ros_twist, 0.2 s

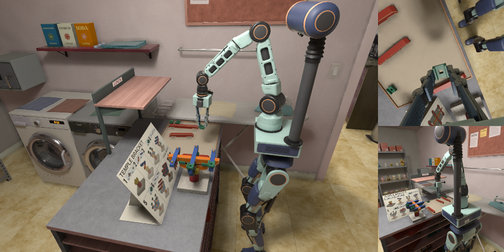R 407 12 186, 0 -1 -100, -99 16 -1, 31. Base. Camera 182 1160 844, 22 -84 -50, -97 -24 -3

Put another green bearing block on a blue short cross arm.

twist: {linear: {x: 0.052, y: 0.271, z: 0.059}, angular: {x: 0.00, y: 0.00, z: 0.15}}
gripper: {position: 0.022}
cmd_vel: {linear: {x: 0.000, y: 0.000}, angular: {z: 0.00}}
